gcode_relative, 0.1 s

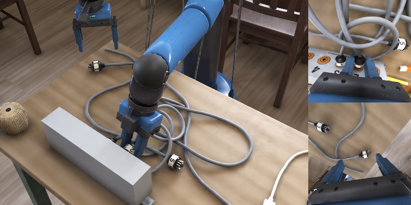R 449 -64 104, 7 7 -100, 59 -81 -1, 94. L 681 217 52, 27 -10 -96, 12 99 -7, 31. Camera 1128 595 804, -58 -40 -72, -54 84 -3

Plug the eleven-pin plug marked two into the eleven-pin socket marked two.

T2 G91 G1 X0.9 Y-0.5 Z0.1 A0.0 B0.0 C0.0 S0.4
